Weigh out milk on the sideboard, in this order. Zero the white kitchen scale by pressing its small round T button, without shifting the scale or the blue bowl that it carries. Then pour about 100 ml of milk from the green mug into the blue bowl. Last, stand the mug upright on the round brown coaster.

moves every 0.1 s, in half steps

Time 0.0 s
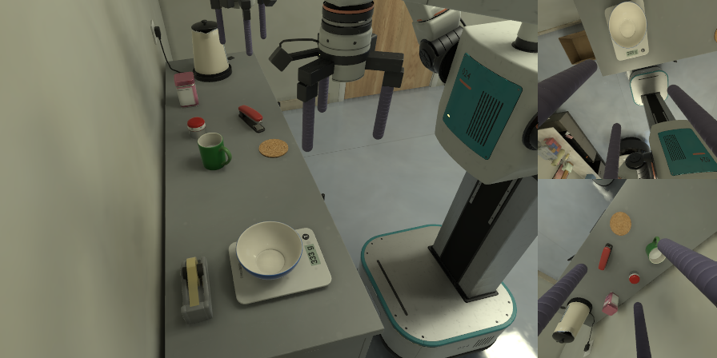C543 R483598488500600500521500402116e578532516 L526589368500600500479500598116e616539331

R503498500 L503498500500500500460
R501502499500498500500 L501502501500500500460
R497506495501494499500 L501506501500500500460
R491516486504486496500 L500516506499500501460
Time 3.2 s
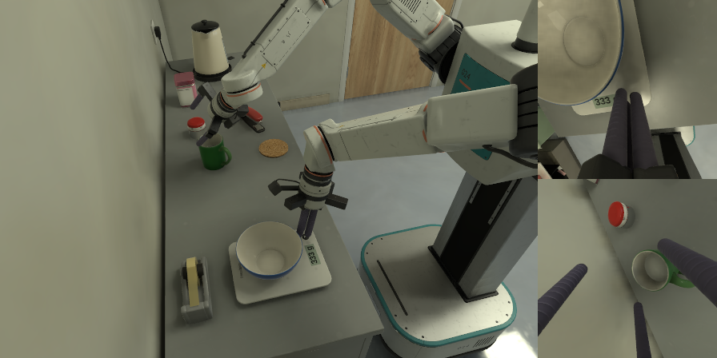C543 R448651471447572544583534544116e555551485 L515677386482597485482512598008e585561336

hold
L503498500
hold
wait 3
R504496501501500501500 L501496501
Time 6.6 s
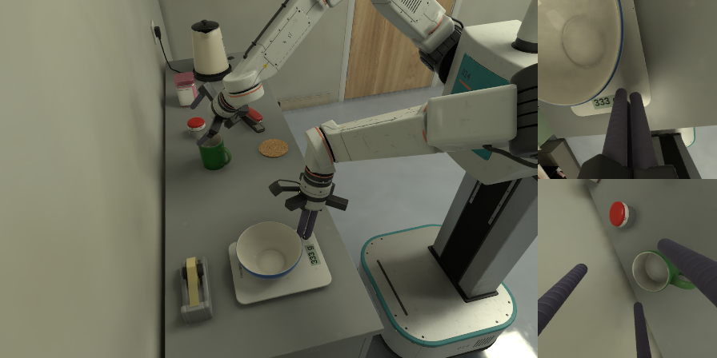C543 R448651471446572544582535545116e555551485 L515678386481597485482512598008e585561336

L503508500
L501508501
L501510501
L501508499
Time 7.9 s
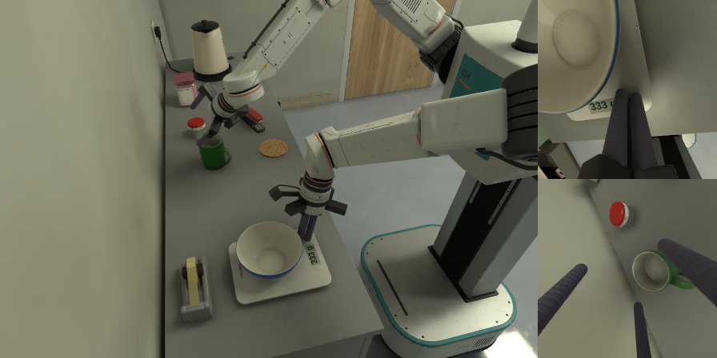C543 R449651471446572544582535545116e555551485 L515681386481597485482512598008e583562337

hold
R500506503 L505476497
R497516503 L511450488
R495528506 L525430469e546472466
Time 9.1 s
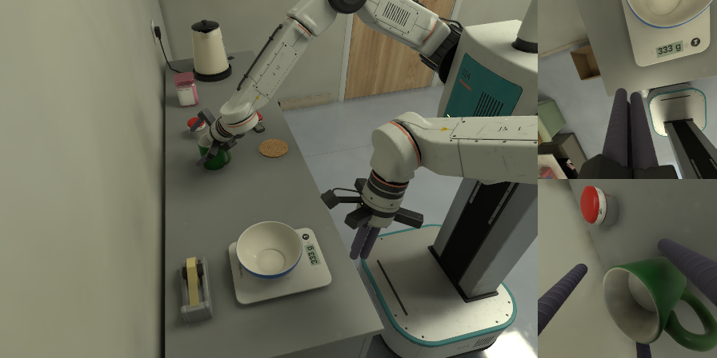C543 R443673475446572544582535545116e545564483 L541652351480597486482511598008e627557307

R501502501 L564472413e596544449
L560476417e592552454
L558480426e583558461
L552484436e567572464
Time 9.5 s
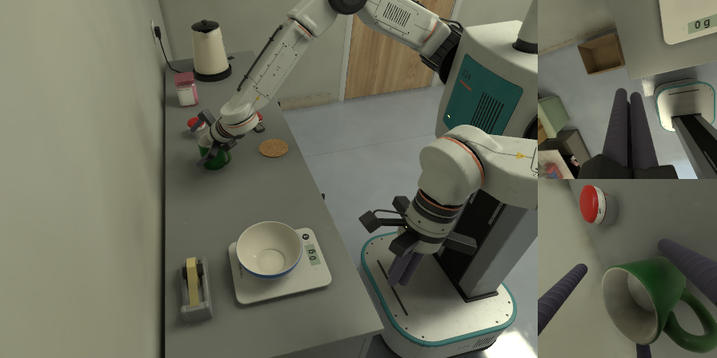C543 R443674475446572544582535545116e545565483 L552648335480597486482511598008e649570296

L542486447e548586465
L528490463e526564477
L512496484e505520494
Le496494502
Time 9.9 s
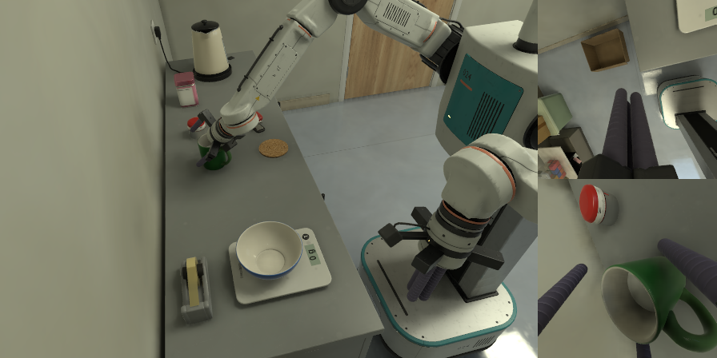C543 R443674475446572544582535545116e545565483 L558646327481597485482511598008e657584291

hold
hold
hold
hold
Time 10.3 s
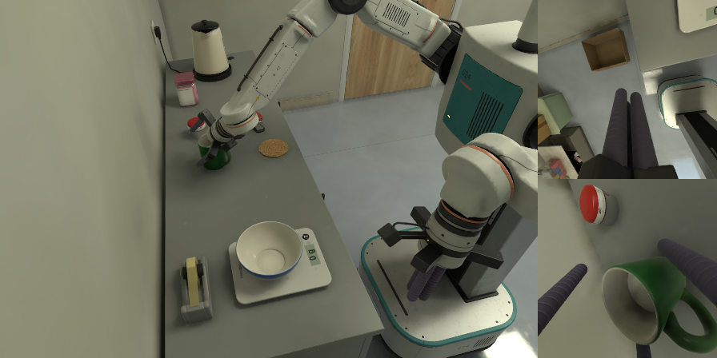C543 R443674475446572544582535545116e545565483 L558646327482597484481512597008e657584291

L503496503
L504496504
hold
hold
R501498501
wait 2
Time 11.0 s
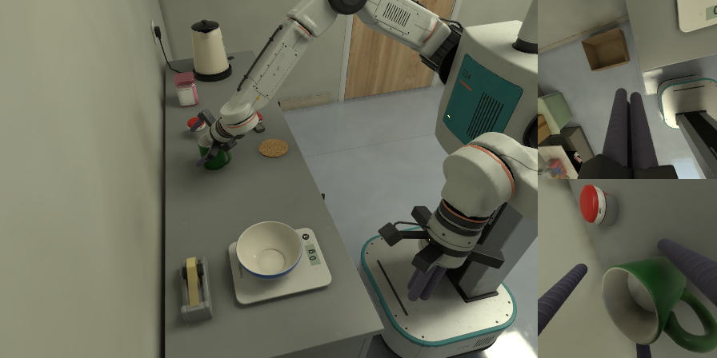C543 R443674475446572544582535545116e545565483 L558646327482597484481512597008e657584291

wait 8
R501498501500500500460
R501498501500500500460
R503498503500500500460
R502498504500500500460
R500498503500500500460
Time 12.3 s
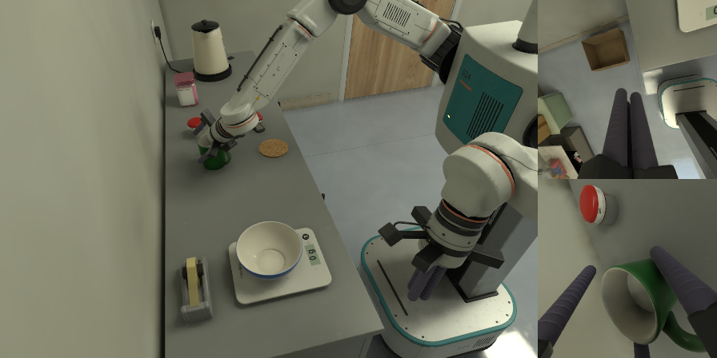C543 R444674475446572544582535545092e545565483 L558646327482597484481512597008e657584291

R500498503500500500490
R501498501500500500490
R501490501500500500490
R503480500
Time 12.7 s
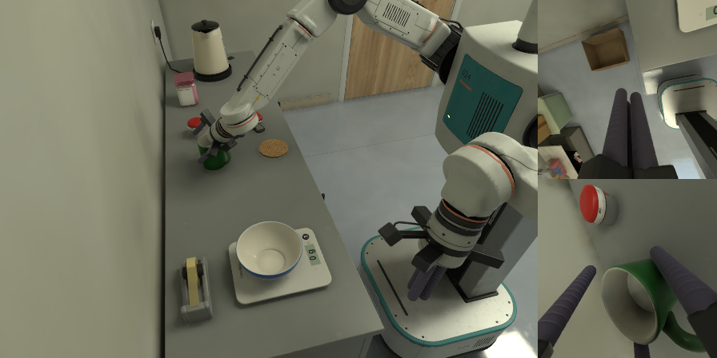C543 R443674475446572544582534545091e545565483 L558646327482597484481512597008e657584291

R511462488499496501500
R520448475499492501500
R530438452500484500500
R541442430499476499500
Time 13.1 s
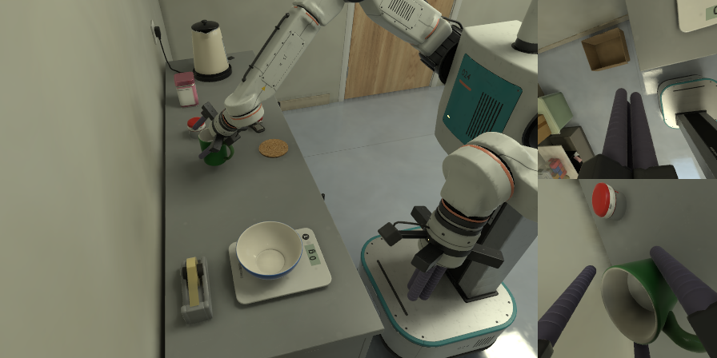C543 R447664469443571540579535551091e550557483 L558646327482597484481512597008e657584291

R548450417499468499500e538454491
R549460412500464500500
R550466411500462500500
R551472409499462499500
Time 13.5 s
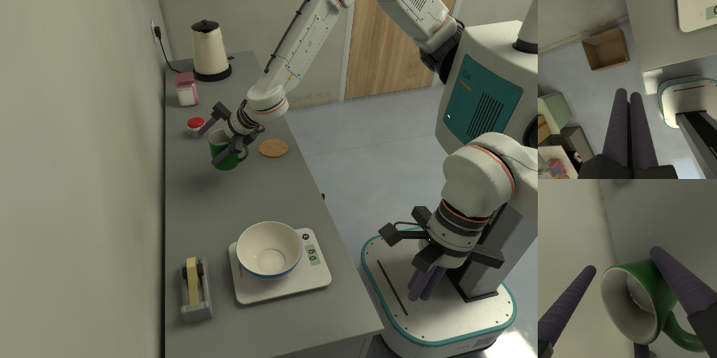C543 R457655449434571524563535570091e559547482 L558646327482597484481512597008e657584291

R552476412499462499500
R552480412499462499500e521480495
R553482411499462499500
R553482411496462499500
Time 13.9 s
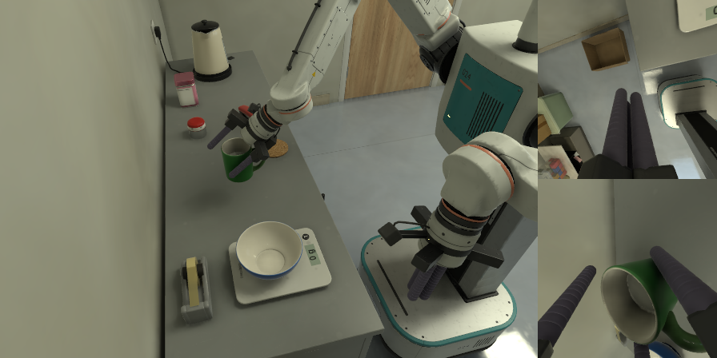C543 R468651429430572504540535585091e565542481 L558646327482597484481512597008e657584291

R552486412493462496500
R552488412490464494500e495500517
R553488413487464491500e490504520
R553488416487464488500e483510525
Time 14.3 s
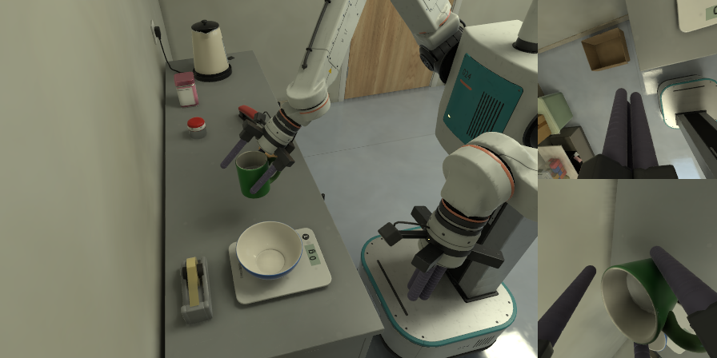C543 R479649409436574480518540590091e565540485 L558646327482597484481512597008e657584291

R553490419485466487500
R553492419485468487500
R554494422485468484500
R552494423485468481500
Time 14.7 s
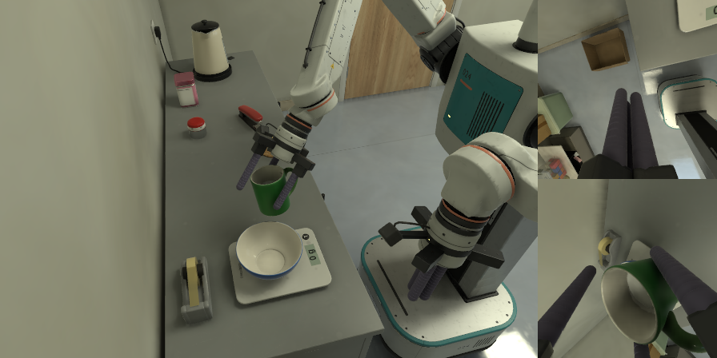C543 R491648390451577458500548588091e559545491 L558646327482597484481512597008e657584291

R551494428486470480500
R551494430486470477500
R550494432487472475500
R549494433487474475500
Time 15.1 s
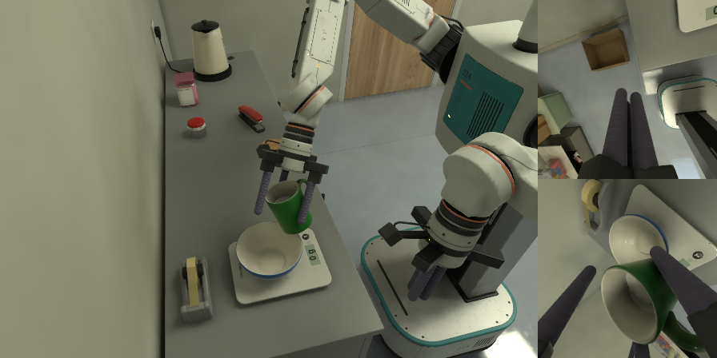C543 R502648374475578443489556582091e547560497 L558646327482597484481512597008e657584291

R546494436487474472500
R540496440488476471500
R528498450490482472500
R518500459492490476500
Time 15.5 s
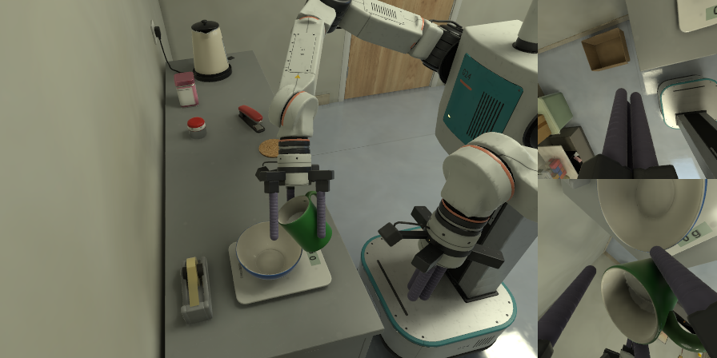C543 R510648361501576435488565575091e538579495 L558646327482597484481512597008e657584291

R504500477493496483500
R494500492495498490500
R492498500498500496500
R496498504
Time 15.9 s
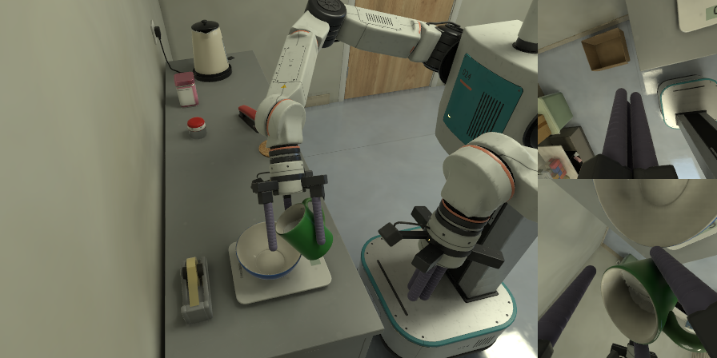C543 R509649357508573433492568573091e536585492 L558646327482597484481512597008e657584291

hold
hold
hold
hold
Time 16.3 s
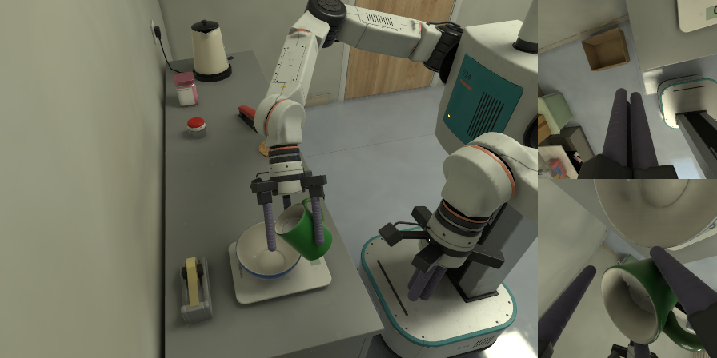C543 R509649357508574433492568573091e536585492 L558646327482597484481512597008e657584291

hold
hold
hold
hold
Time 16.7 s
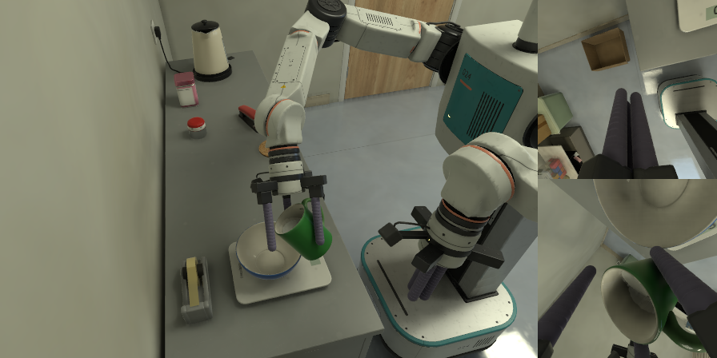C543 R509649357508574433492568573091e536585492 L558646327482597484481512597008e657584291

hold
hold
hold
hold
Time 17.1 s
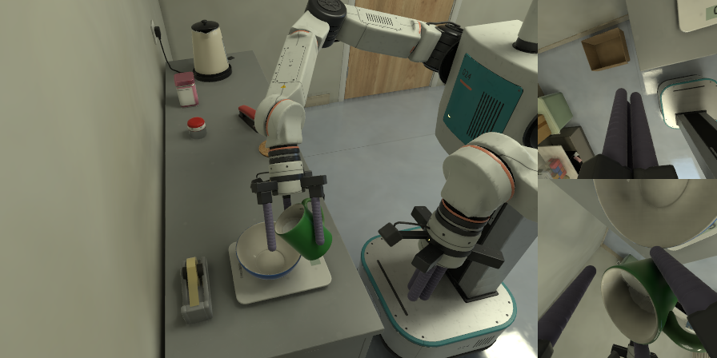C543 R509649357508574433492568573091e536585492 L558646327482597484481512597008e657584291

hold
hold
hold
hold
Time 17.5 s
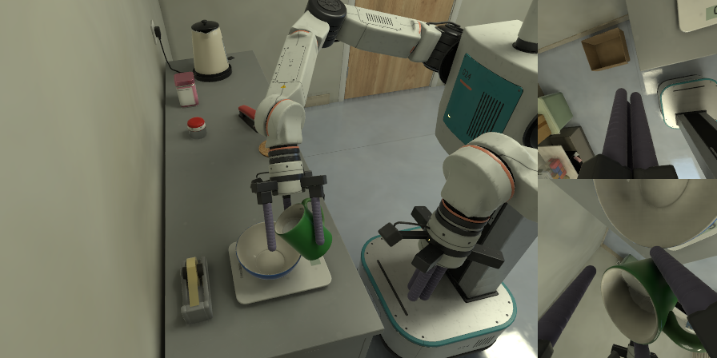C543 R509649357508574433492568573091e536585492 L558646327482597484481512597008e657584291

hold
hold
hold
hold
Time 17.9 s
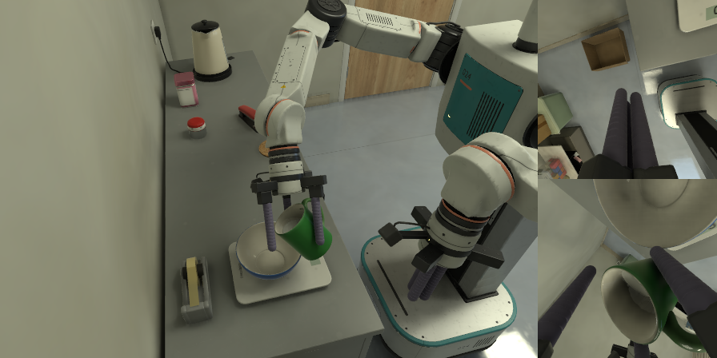C543 R509649357508574433492568573091e536585492 L558646327482597484481512597008e657584291

hold
hold
hold
hold
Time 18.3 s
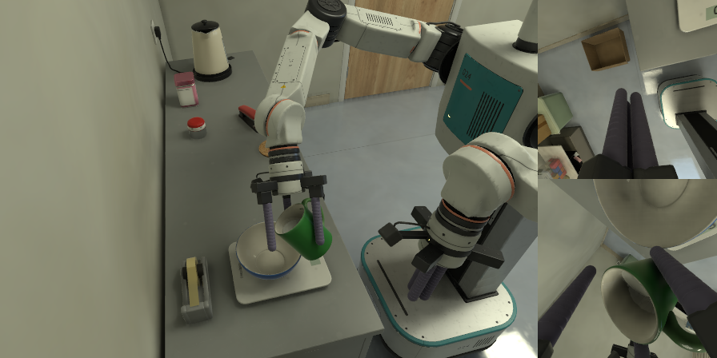C543 R509649357508574433492568573091e536585492 L558646327482597484481512597008e657584291

hold
hold
hold
hold
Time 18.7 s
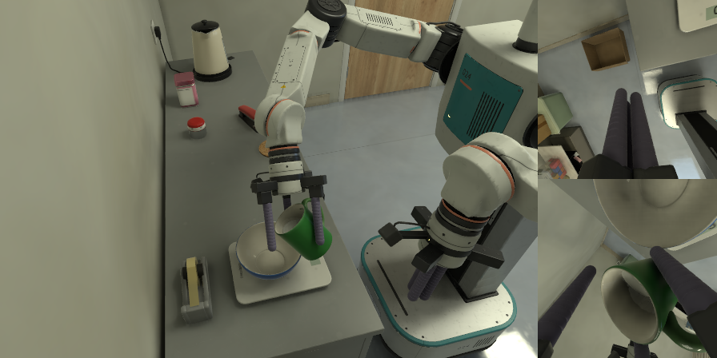C543 R509649357508574433492568573091e536585492 L558646327482597484481512597008e657584291

hold
hold
hold
hold
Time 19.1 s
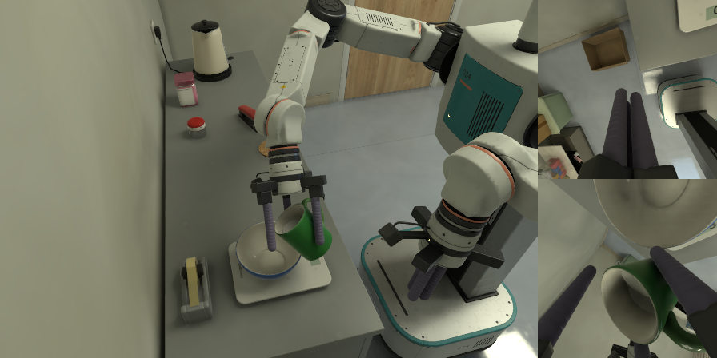C543 R509649357508574433492568573091e536585492 L558646327482597484481512597008e657584291

hold
hold
hold
hold
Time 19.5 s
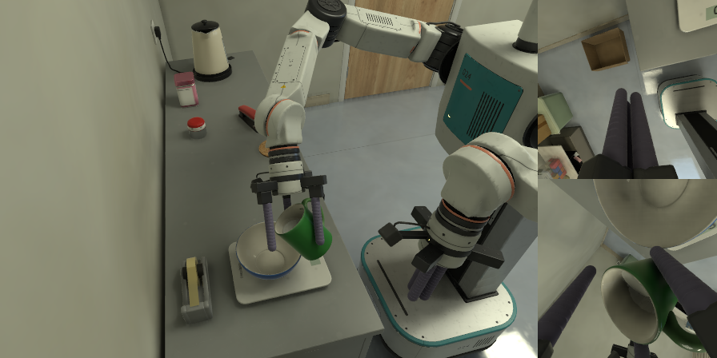C543 R509649357508574433492568573091e536585492 L558646327482597484481512597008e657584291

hold
hold
hold
hold
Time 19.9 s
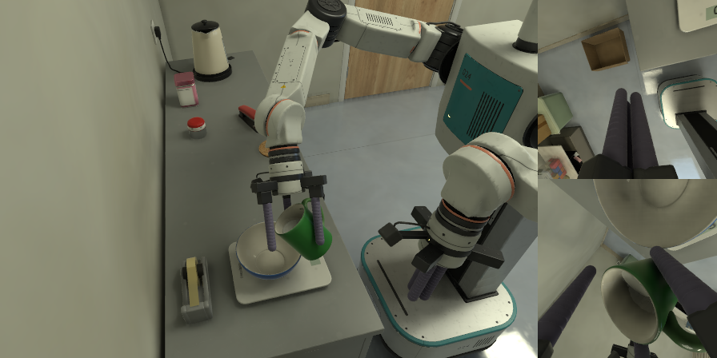C543 R509649357508574433492568573091e536585492 L558646327482597484481512597008e657584291

hold
hold
hold
hold
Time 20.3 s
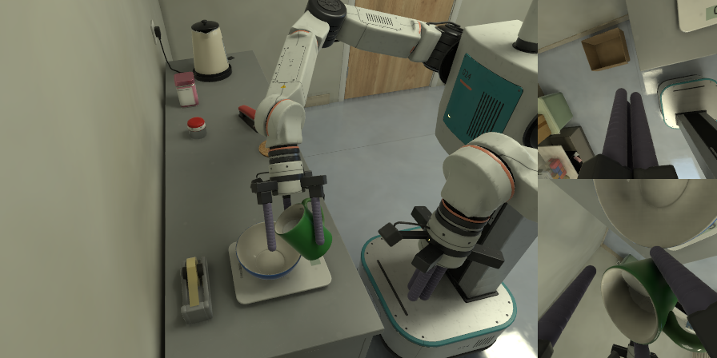C543 R509649357508574433492568573091e536585492 L558646327482597484481512597008e657584291

hold
hold
hold
hold
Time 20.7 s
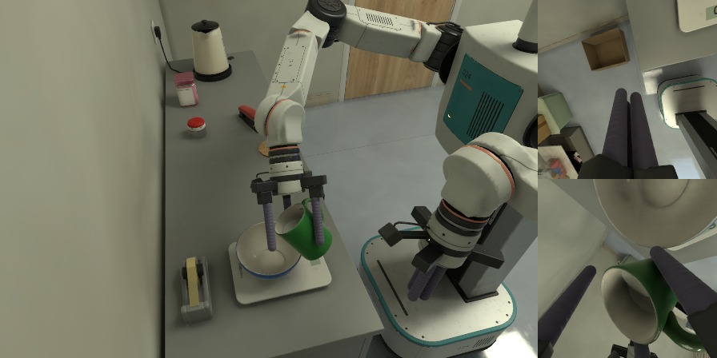C543 R509649357508574433492568573091e536585492 L558646327482597484481512597008e657584291

hold
hold
hold
hold
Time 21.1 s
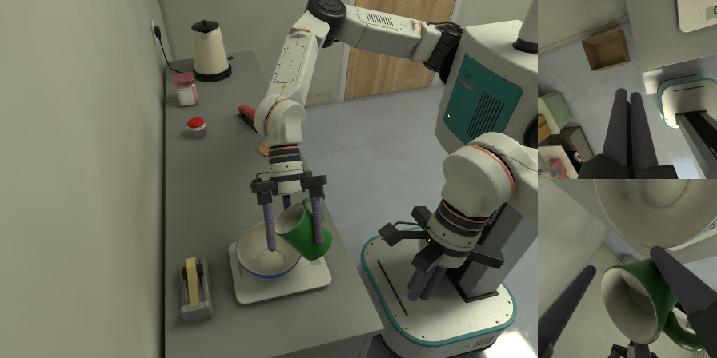C543 R509649357508574433492568573091e536585492 L558646327482597484481512597008e657584291

hold
hold
hold
hold
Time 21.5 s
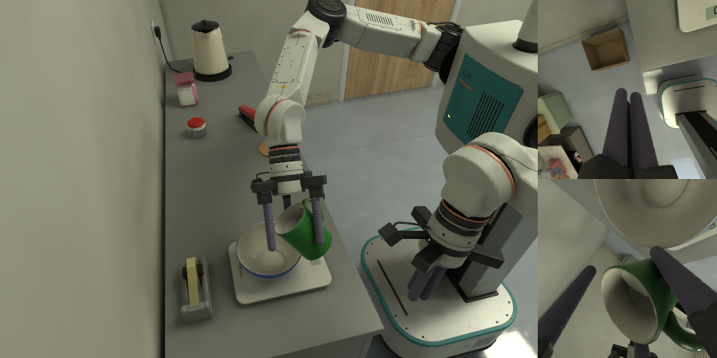C543 R509649357508574433492568573091e536585492 L558646327482597484481512597008e657584291

hold
hold
hold
hold
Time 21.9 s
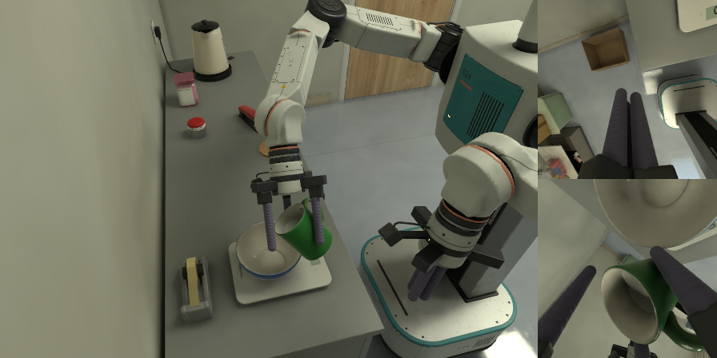C543 R509649357508574433492568573091e536585492 L558646327482597484481512597008e657584291

hold
hold
hold
hold
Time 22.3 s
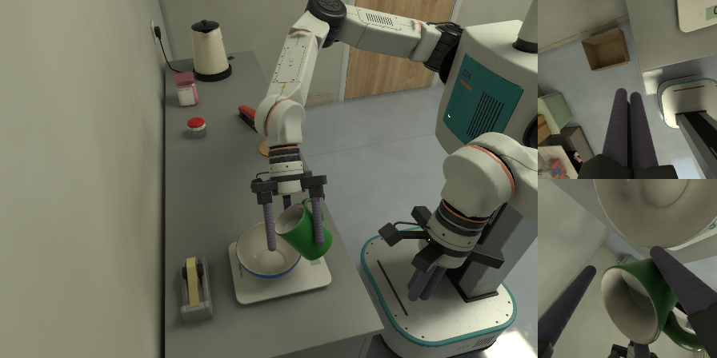C543 R509649357508574433492568573091e536585492 L558646327482597484481512597008e657584291

hold
hold
hold
hold
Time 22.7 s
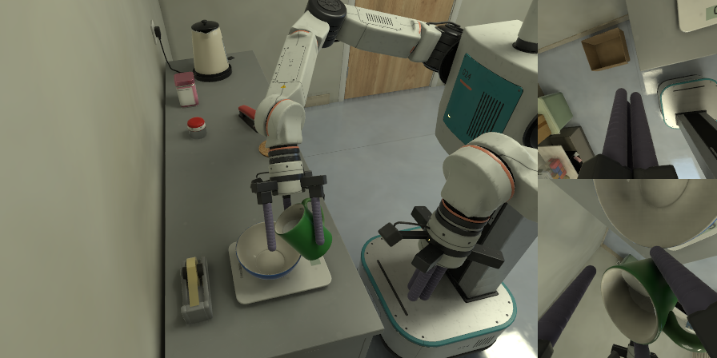C543 R509649357508574433492568573091e536585492 L558646327482597484481512597008e657584291

hold
hold
hold
hold
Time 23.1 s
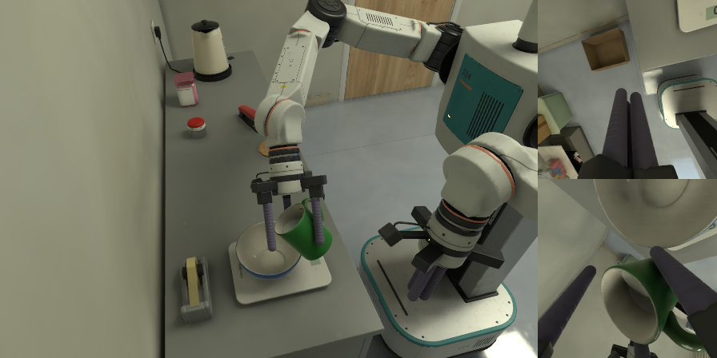C543 R509649357508574433492568573091e536585492 L558646327482597484481512597008e657584291

hold
R503498505498500490500
R506502505496500483500
R504504504495500479500
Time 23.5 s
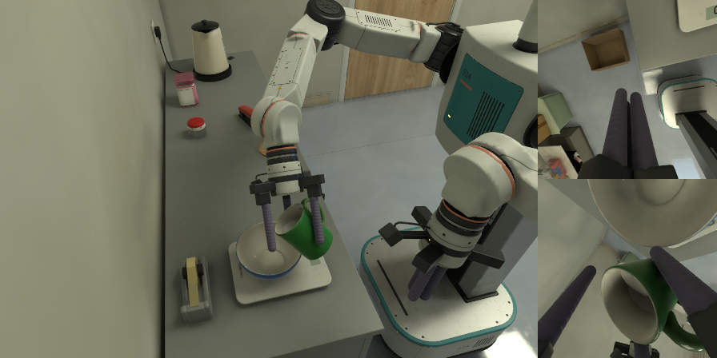C543 R509649357511573432495569573091e535588493 L559646327482597484481512597008e657584291

R506504503494500473500
R507504504494498471500
R506504503493500472500
R503500503493500472500
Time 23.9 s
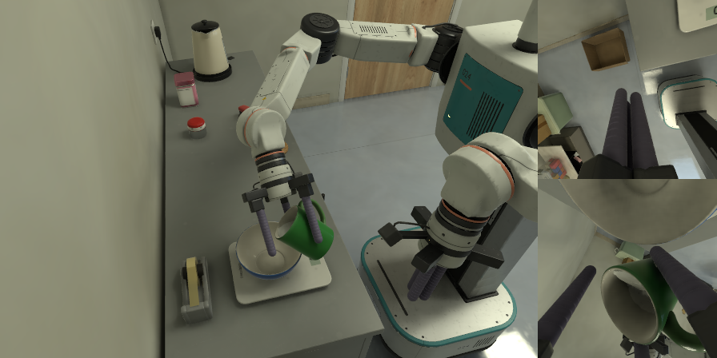C543 R510651357527565429510572569091e533598492 L558646327482597484481512597008e657584291

R503498503493500472500
R503498503495500479500
R503498503497500489500
R503494503497500492500
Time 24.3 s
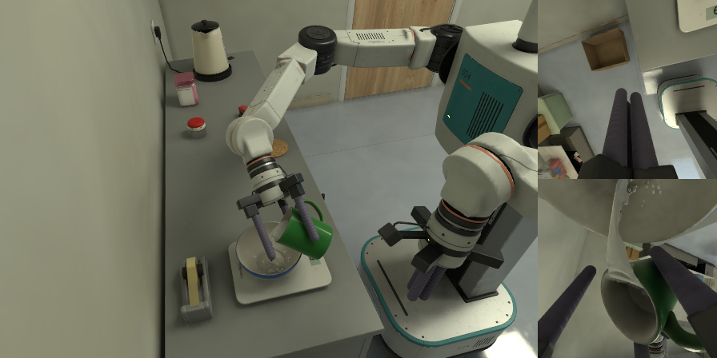C543 R510652357536557426521572566091e532605492 L558646327482597484481512597008e657584291

R502494504497500492500
R502496504498500490500
R500496503498500490500
R501496501500500492500
